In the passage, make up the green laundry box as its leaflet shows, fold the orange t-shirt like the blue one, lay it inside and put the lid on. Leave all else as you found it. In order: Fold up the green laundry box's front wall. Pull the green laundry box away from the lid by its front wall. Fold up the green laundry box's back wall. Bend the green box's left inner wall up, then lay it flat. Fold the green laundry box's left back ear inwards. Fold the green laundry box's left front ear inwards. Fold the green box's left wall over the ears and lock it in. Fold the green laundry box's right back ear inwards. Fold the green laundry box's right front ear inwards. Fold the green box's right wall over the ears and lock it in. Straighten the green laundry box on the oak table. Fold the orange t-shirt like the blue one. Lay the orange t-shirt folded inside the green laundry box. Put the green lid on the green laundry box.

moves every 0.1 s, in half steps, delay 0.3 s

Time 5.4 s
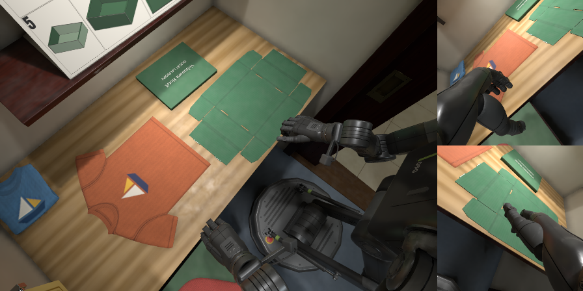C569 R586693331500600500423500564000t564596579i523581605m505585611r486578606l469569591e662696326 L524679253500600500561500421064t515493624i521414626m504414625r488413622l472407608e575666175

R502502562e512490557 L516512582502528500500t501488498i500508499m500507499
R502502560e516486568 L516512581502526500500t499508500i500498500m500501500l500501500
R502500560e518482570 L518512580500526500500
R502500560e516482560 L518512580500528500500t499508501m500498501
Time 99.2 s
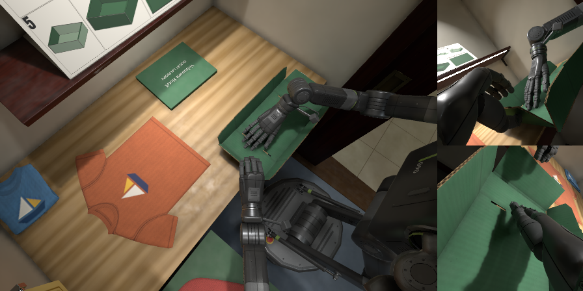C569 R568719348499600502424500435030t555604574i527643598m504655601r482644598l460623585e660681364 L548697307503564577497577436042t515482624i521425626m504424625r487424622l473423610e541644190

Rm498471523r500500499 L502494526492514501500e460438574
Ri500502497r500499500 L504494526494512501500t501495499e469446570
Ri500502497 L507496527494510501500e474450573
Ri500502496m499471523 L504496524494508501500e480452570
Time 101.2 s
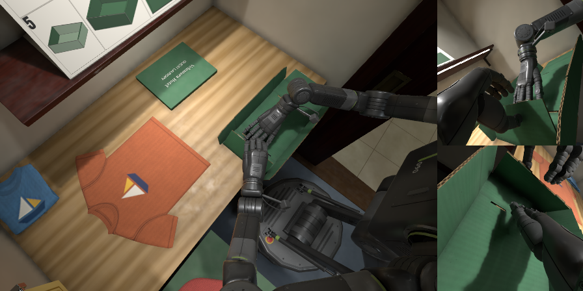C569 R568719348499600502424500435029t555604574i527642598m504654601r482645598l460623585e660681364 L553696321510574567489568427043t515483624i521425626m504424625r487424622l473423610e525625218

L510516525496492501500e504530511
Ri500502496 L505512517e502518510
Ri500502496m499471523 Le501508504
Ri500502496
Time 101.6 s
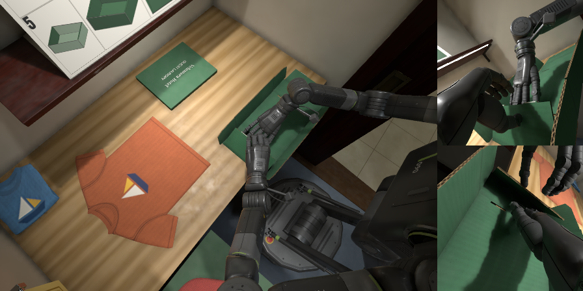C569 R568719348499600502424500435029t555604574i527642598m504654601r482645598l460623585e660681364 L555698326506576565492565424042t515482624i521425626m504424625r487424622l473423610e526631219

Ri500502495 Lt501499500
Ri501503494 L498502502498500498500
Ri501502496 Lt501500500
Ri500499501
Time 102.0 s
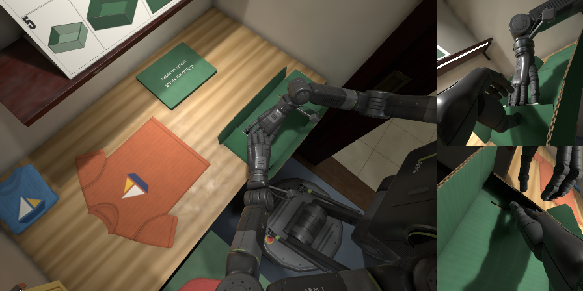C569 R568719348499600502424500435030t555604574i527643598m504654601r482645598l460623585e660681364 L556699327505576565493565424041t515480624i521425626m504424625r487424622l473423610e526633220

Ri500498504
L501502504t502501501
L501506506
L503508508t502502501
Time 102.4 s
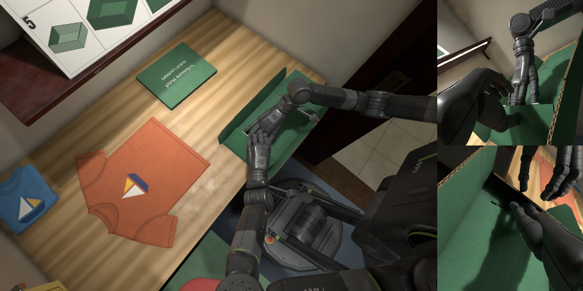C569 R568719348499600502424500435031t555604574i527645594m504654601r482645598l460623585e660681364 L556699327506577564493564424040t515480624i521425626m504424625r487424622l473423610e526633220

Rm499470523 L503508508
L503508506
L503510508t502502500
L498500502
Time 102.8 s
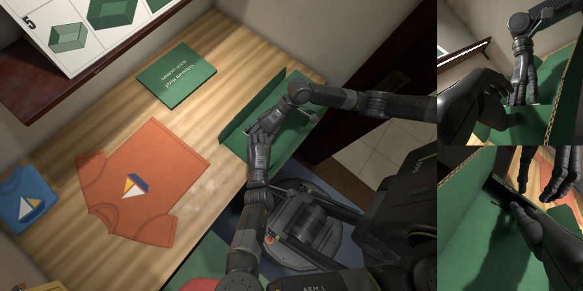C569 R568719348499600502424500435030t555604574i527644597m504654601r482645598l460623585e660681364 L556700328505577564493564424041t515480625i521425626m504424625r487424622l473423610e526633221

Lt503503500
L497500505
Lt502503500
hold
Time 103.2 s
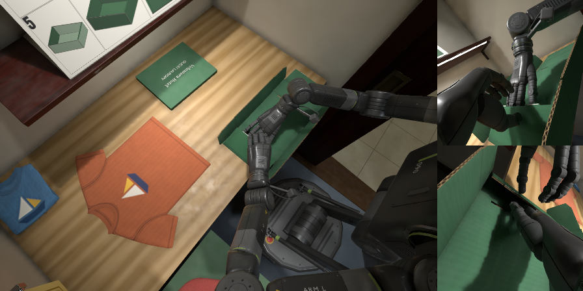C569 R568719348499600502424500435030t555604574i527644597m504654600r482645597l460623585e660681364 L556700328505577564493564423041t515480625i521425626m504424625r487424622l473423610e526634221

Lt501502500
hold
Le506516489
Le513534471
Rm499471523 Le523552458
Le527558457
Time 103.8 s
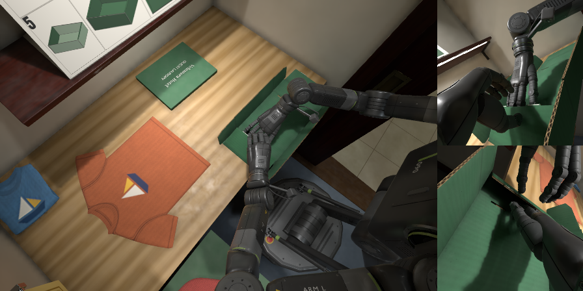C569 R568719348499600502424500435030t555604574i527644597m504654600r482645597l460623585e660681364 L556700328505577564493564424042t515482624i521425626m504424625r487424622l473423610e526634221

Le530558460
Le530554464
L498502502e533552468
Lt501501501e532548472
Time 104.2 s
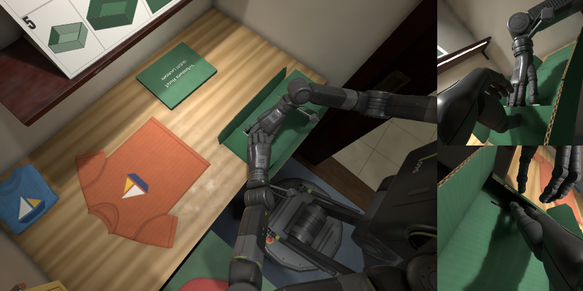C569 R568719348499600502424500435030t555604574i527644597m504655600r482645597l460623585e660681364 L556700328506577564493564423042t515482624i521425626m504424625r487424622l473423610e530642214

Le531544477
Le528538483
Le524532488
hold
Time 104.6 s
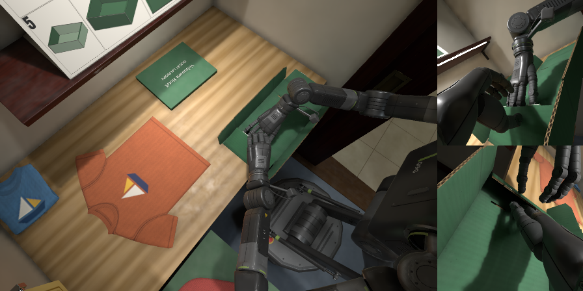C569 R568719348499600502424500435030t555604574i527644597m504655600r482645597l460623585e660681364 L556700328506577564493564423042t515481624i521425626m504424625r487424622l473423610e536651208

Le515520493
hold
Lt500502500e513518494
hold
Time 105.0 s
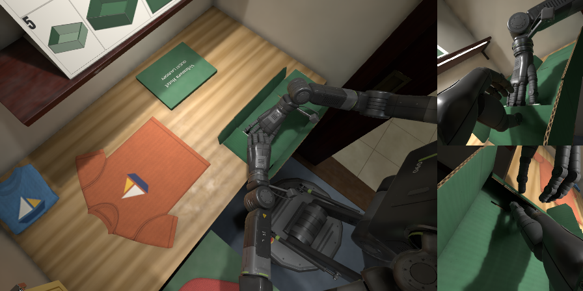C569 R568719348499600502424500435030t555604574i527644597m504655600r482645597l460623585e660681364 L556700328506577564493564423041t515481625i521425626m504424625r487424622l473423610e539657206

hold
Rm499472523 Lt500503500
hold
hold
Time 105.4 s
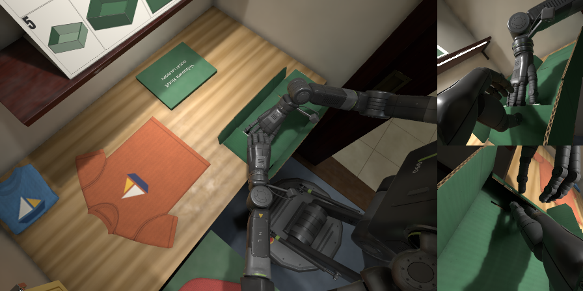C569 R568719348499600502424500435030t555604574i527644597m504655600r482645597l460623585e660681364 L556700328506577564493564423041t515481625i521425626m504424625r487424622l473423610e541659205

Lt501503500
hold
hold
Le510512496
Rm499471524
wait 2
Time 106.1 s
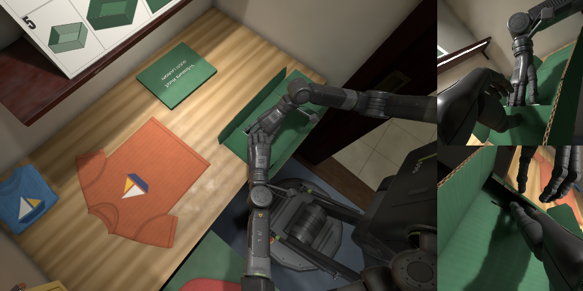C569 R568719348499600502424501435030t555604574i527644597m504655600r482645597l460623585e660681364 L556700328506577564493564424042t515482624i521425626m504424625r487424622l473423610e541659205

Le508510497
Rm499470524
Lt500502500
hold
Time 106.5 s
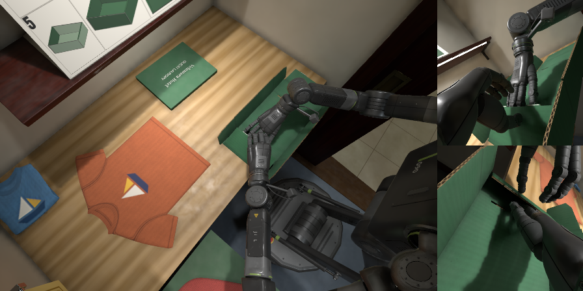C569 R568719348499600502424501435031t555604574i527644597m504655600r482645597l460623585e660681364 L556700328505577564493564424042t515482624i521425626m504424625r487424622l473423610e542661204

Le510510496
Rm499469524 Lt500501500
hold
Le511512496
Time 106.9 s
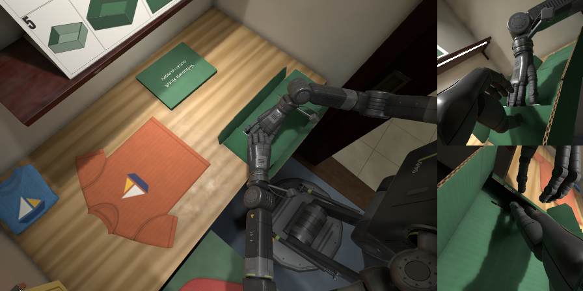C569 R568719348499600502424501435031t555604574i527644597m504655600r482645597l460623585e660682364 L556700328505577564493564424043t515482624i521425626m504424625r487424622l473423610e543662204

hold
hold
Rm499470523 Le518518497
Le528530495
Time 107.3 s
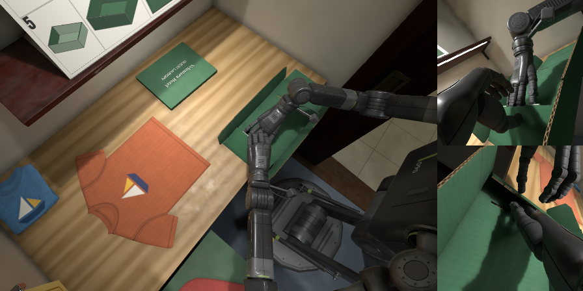C569 R568719348499600502424500435030t555604574i527644597m504654601r482645597l460623585e660682364 L556700328506577564494564424042t515482624i521425626m504424625r487424622l473423610e545663204

Lt500501501e537538494
Le540540495
hold
hold
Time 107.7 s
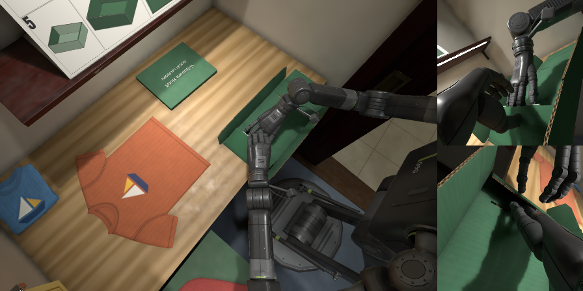C569 R568719348499600502424500435030t555604574i527644597m504654600r482645597l460623585e660681364 L556700328506577564493564424042t515482624i521425626m504424625r487424622l473423610e548667203

Rm499471523 Lt501501500
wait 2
L491490497t501503500i500498500m500499500r500498500l500498500
L482476491t501504500i500497500m500498500r500497500l500497500
L475470484t501506500i500497500m500497500r500497500l500496500
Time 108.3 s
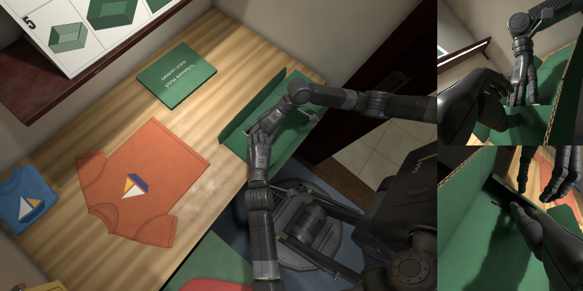C569 R568719348499600502424500435030t555604574i527644597m504655600r482645597l460623585e660682364 L556700328506577564493564424042t515482625i521425626m504424625r487424622l473423610e553672202

L474476480l500498500
L472486478492504499500t500506500i500496500m500496500r500496500l500496500
L471494483482510501500i500497500m500498500r500497500l500498500
L471500487476512502500t500507500i500495500m500495500r500495500l500495500e479476506
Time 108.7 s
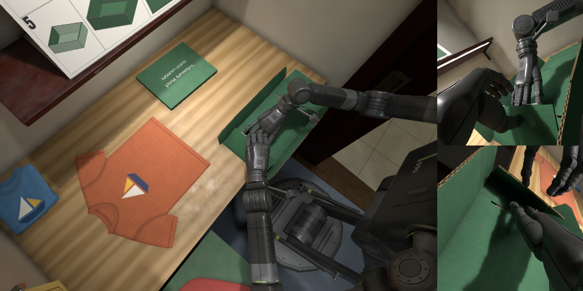C569 R568719348499600502424500435030t555604574i527644597m504655600r482645597l460623585e660682364 L554696326505577564493564424047t516485625i521422625m504422625r487422622l473420610e551668200

Rm500472523 L474504488474512504500t500502500i500497500m500497500r500497500l500498500
L476508488474510504500t500502500i500495500m500495500r500495500l500498500
Rm499472523 L478510488474508504500l500497499
L485510492484506503500
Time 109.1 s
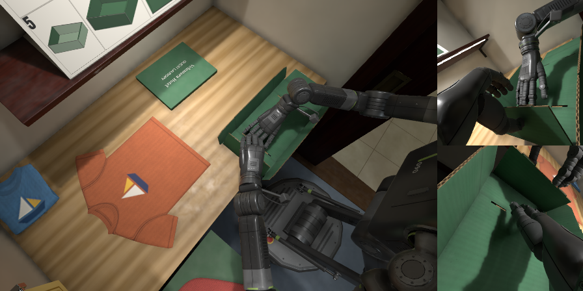C569 R568719348499600502424501435030t555604574i527644597m504655600r482645597l460623585e660681364 L549695321508582556489557418058t515491625i521418626m504419625r487418622l473415610e546662199

L492504499l500498500
hold
hold
hold
